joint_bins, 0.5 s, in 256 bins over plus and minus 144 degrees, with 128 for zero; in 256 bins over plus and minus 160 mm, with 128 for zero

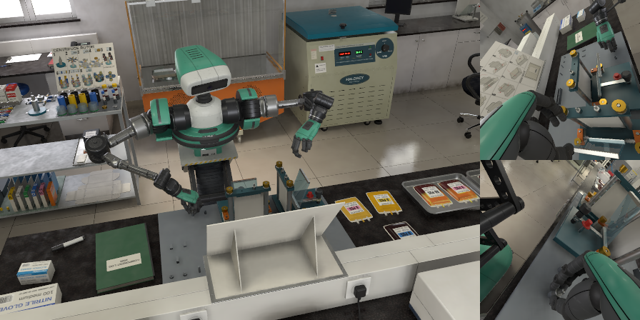R joints 76 70 -90 126 98 -49 -44, 345 -126 41, -1 0 -100, 0 100 0, 6, tips 15 35 124, 24 54 126, 6 57 126, -10 40 63, -21 39 57. L joints 121 86 -89 103 121 -84 -37, 428 342 314, 0 0 -100, -50 86 0, 34, tips 15 -22 124, 24 -72 125, 6 -71 125, -10 -40 66, -21 -39 59. Torso joints 239. Base. Camera 1816 -171 1187, -84 15 -52, 21 98 -4

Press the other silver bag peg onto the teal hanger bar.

136 123 131 129 130 123 139 0 128 128 128 128 128 128 128 128 128 128 128 126 128 128 126 128 128 128 128 128 128 128 92 128 128 128 128 128 128 128 128 128 128 128 128 128 128 128 128 128 128 128
